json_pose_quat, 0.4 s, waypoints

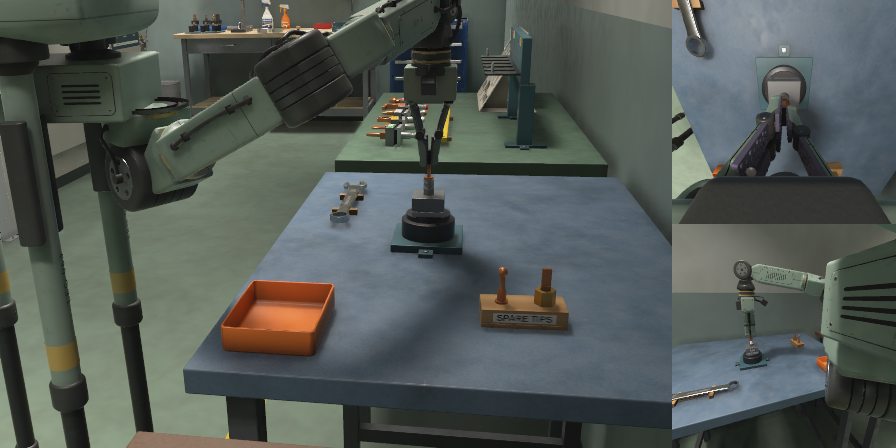R 666 112 1017, 0 0 -100, 99 -13 0, 4. Base. Camera 564 -1074 1292, -5 95 -32, 100 4 -2
{"arm": {"position": [0.666, 0.112, 1.017], "rotation": [0.002, -0.752, -0.659, -0.001], "gripper": 0.004}, "base": [0.000, 0.000, 0.000]}

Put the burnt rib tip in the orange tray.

{"arm": {"position": [0.666, 0.111, 1.046], "gripper": 0.000}}
